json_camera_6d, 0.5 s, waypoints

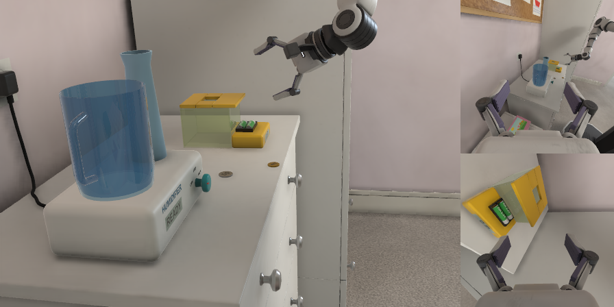R 79 -172 1063, -75 33 58, -39 -92 2, 96. L -153 -103 222, -15 -25 96, 98 -15 11, 96. Camera 1143, -6 -94 -33
{"right": {"position": [0.079, -0.172, 1.063], "rotation": [-0.538, 0.209, -0.817, -0.392, -0.920, 0.023], "gripper": 0.096}, "left": {"position": [-0.153, -0.103, 0.222], "rotation": [-0.111, -0.958, -0.265, 0.983, -0.145, 0.114], "gripper": 0.096}}

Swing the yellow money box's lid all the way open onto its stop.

{"right": {"position": [0.097, -0.174, 1.072], "rotation": [-0.564, 0.309, -0.766, -0.413, -0.909, -0.062], "gripper": 0.096}, "left": {"position": [-0.153, -0.104, 0.222], "rotation": [-0.110, -0.958, -0.265, 0.983, -0.145, 0.114], "gripper": 0.096}}
